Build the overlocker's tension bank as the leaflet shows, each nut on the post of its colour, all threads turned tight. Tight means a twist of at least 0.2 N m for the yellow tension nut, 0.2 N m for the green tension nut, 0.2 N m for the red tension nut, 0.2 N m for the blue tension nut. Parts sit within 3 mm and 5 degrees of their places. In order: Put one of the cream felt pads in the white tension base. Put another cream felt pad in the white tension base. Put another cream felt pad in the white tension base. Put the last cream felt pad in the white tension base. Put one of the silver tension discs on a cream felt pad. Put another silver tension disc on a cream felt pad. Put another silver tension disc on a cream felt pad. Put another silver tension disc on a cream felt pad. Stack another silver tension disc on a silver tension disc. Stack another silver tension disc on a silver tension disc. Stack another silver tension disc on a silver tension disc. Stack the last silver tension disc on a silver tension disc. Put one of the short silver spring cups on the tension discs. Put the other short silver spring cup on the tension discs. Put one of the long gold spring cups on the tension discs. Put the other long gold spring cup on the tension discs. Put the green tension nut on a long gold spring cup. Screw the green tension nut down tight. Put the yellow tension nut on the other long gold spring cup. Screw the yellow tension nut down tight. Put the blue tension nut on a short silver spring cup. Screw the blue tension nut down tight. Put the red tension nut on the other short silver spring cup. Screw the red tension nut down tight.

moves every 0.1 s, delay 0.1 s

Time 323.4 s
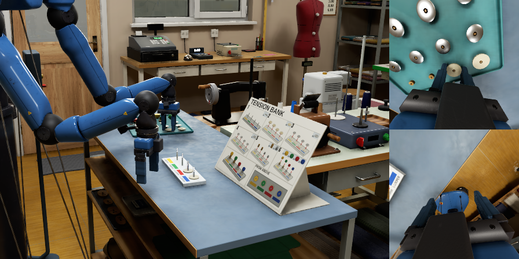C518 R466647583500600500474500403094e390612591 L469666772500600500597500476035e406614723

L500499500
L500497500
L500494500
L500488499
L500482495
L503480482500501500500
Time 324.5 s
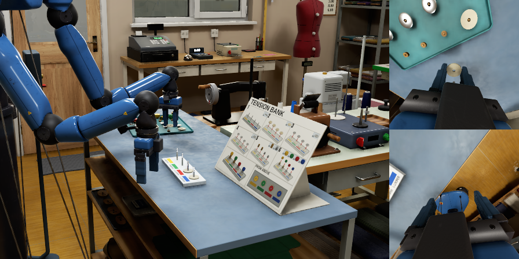C518 R466647583500600500474500403094e390612591 L474655749500600501594500467035e404616715

L511495438500512499500
L511495437499512499500
L511495437499511498500
L511496437500511498500
L511494437500512498500
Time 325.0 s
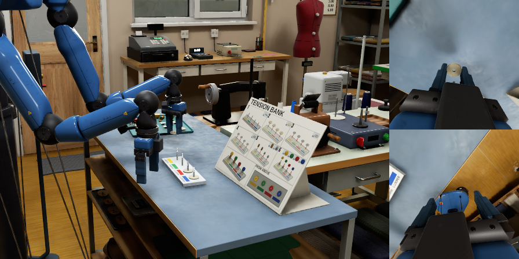C518 R466647583500600500474500403094e390612591 L480652714503600501585498447035e403618704

L511492437499512498500
L511493438499512499500
L511494438499511501500
L510496439499510502500
L509499442499509503500
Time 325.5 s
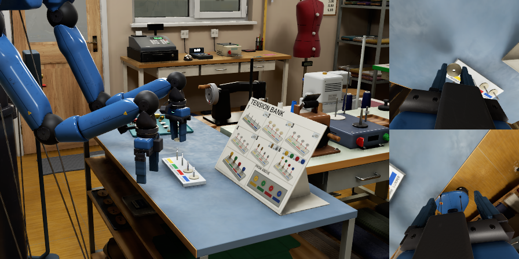C518 R466647583500600500474500403094e390612591 L486649680503600500572498430035e408616694

L508501448500506502500
L507502457500503501500
L505503470
L504504481
L502504491
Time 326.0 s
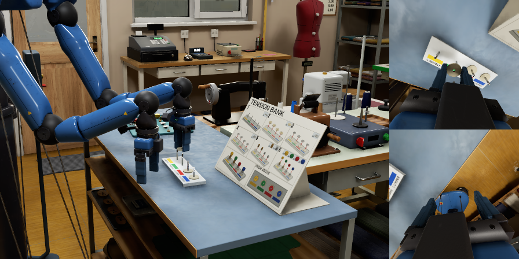C518 R466647582500600500474500403094e390612591 L490650657500600500566500425035e416611684

L500503497500501500500
hold
hold
hold
L500502501
L500503501
